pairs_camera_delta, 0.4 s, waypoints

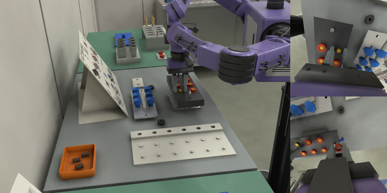R 131 -161 1322, 5 89 45, -10 -44 89, 25. L 136 -33 1186, 6 89 44, -99 9 -6, 28. Base. Camera 595, -5 -89 -44

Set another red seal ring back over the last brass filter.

R: position x=+1 y=+21 z=-37 rotation rx=-0.1 ry=+0.0 rz=+0.1 grip=-5 | L: position x=-5 y=-25 z=-51 | base forward=+0 left=+0 turn_left=+0.0
